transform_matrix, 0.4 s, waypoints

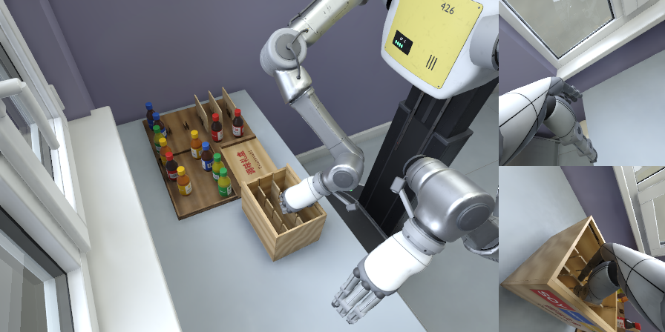R 503 77 101, -7 -42 -91, 100 -4 -6, 3, tips 16 36 134, 17 65 135, 7 46 73, -11 44 66. L 566 412 332, 0 0 -100, -98 -17 0, 104, tips 9 10 133, 25 -112 135, 7 -113 135, -11 -113 131. Base. Camera 867 538 964, -28 -58 -76, -90 43 0
right matrix: 0.011 0.998 -0.069 0.503 0.908 -0.039 -0.418 0.077 -0.420 -0.058 -0.906 0.101; gripper: 0.003; thumb: 0.016 0.036 0.134; index: 0.017 0.065 0.135; middle: 0.007 0.046 0.073; ring: -0.011 0.044 0.066
left matrix: 0.174 -0.985 -0.001 0.566 -0.985 -0.174 -0.003 0.412 0.003 0.001 -1.000 0.332; gripper: 0.104; thumb: 0.009 0.010 0.133; index: 0.025 -0.112 0.135; middle: 0.007 -0.113 0.135; ring: -0.011 -0.113 0.131
base: 0.000 0.000 0.000

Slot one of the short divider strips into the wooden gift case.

right matrix: 0.010 0.997 -0.070 0.512 0.907 -0.039 -0.419 0.028 -0.421 -0.059 -0.905 0.151; middle: 0.007 0.047 0.078; ring: -0.011 0.043 0.071
left matrix: 0.173 -0.985 0.001 0.566 -0.985 -0.173 -0.003 0.411 0.003 -0.001 -1.000 0.332
